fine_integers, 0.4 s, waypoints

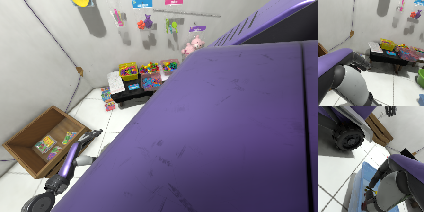R 276 -474 36, 28 1 -96, 79 57 23, 0, tips 29 62 195, 31 99 198, 11 77 117, -17 72 105, -38 71 95. L 587 28 349, -26 -71 -66, -91 40 -8, 168, tips 26 18 216, 37 -182 218, 7 -183 219, -22 -184 213, -49 -181 180. Camera 209 -57 1092, 28 -43 -86, -83 -56 1
27596,-47366,3560,13317,25640,1948,0,2906,6233,19524,3117,9854,19779,1101,7681,11724,-1728,7224,10493,-3779,7107,9513,58719,2780,34929,12646,-20188,6684,16800,2628,1848,21620,3686,-18236,21831,697,-18294,21925,-2192,-18398,21274,-4909,-18075,18002

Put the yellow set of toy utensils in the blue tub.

27584,-47373,3012,13187,25631,1951,0,2912,6533,19415,3173,9474,19578,1069,7620,11778,-1770,7208,10500,-3690,7047,9592,58660,2785,34943,12637,-20169,6668,16800,2626,1847,21621,3686,-18232,21832,696,-18291,21926,-2192,-18397,21274,-4910,-18073,18003
